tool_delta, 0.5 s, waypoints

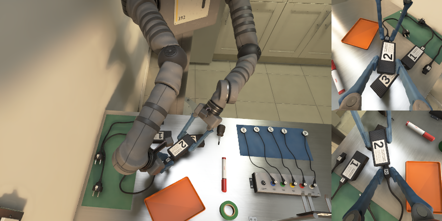R 0 750 255, 40 88 25, 61 -6 -79, 20. L 82 744 331, -54 70 -47, -61 6 79, 49. Camera 814, 0 84 54, 100 0 0

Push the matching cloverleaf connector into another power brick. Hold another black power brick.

R530500513500500500481 L501500500500500500490
